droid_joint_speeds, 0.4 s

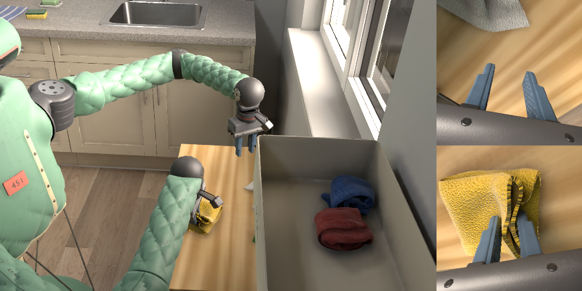R joints 84 21 -86 119 -97 78 97, 570 154 32, 0 28 -96, 1 -96 -28, 20. L joints 77 70 -66 118 91 -102 2, 651 406 117, 0 0 -100, -71 -70 0, 37. Torso joints 468. Camera 897 -751 933, -23 79 -56, 96 29 3

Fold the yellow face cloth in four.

[0.03, 0.07, 0.04, 0.04, 0.06, 0.03, -0.02, 0.63, 0.00, 0.00, 0.00, 0.00, 0.00, 0.00, 0.00, 0.67, 0.000]
